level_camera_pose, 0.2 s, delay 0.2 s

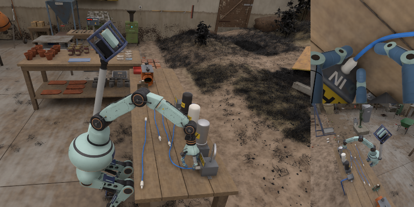R 264 967 923, 11 96 -27, -25 29 92, 44, tips 0 -26 147, 28 14 147, -30 15 147. Base. Camera 1015, 2 50 87, 100 -4 0
R566742481511596473475529592044t500500500i500500500m500500500 B500500500

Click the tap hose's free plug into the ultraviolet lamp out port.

R559733493511597480455523586038t500499500i496500500m506498500
